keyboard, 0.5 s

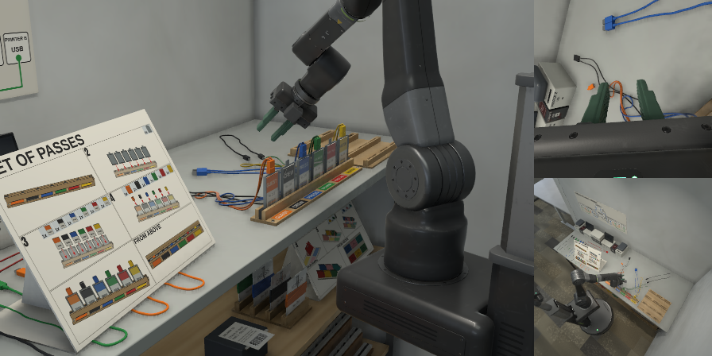R 2 361 1499, -63 72 28, 77 62 16, 34. Base. Camera 1413, 0 31 95, 100 0 0

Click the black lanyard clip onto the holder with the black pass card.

> a62 f22 w17 k16 e13 j2
